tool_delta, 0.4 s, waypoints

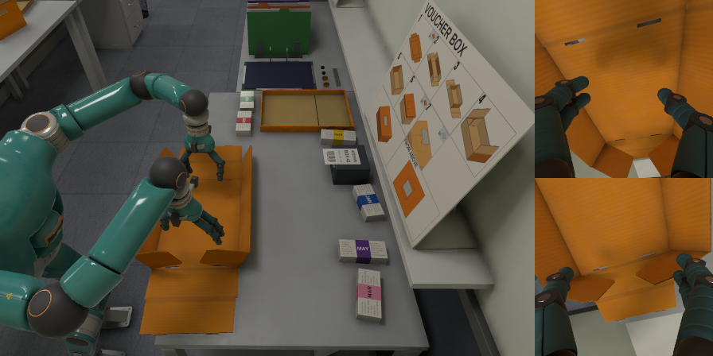R -196 737 531, 3 99 12, 98 0 -22, 126, tips 0 -73 146, 12 71 147, -12 71 147. L -202 775 772, -1 99 -15, 97 -3 -25, 85, tips 0 52 146, 12 -51 147, -12 -51 147. Base. Camera 871, -1 72 70, 100 1 0

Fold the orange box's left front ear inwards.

R550479535504499473500t500500500i500499500m500499500 L544440466505510549511t500506499i500494500m500495499 B501500500
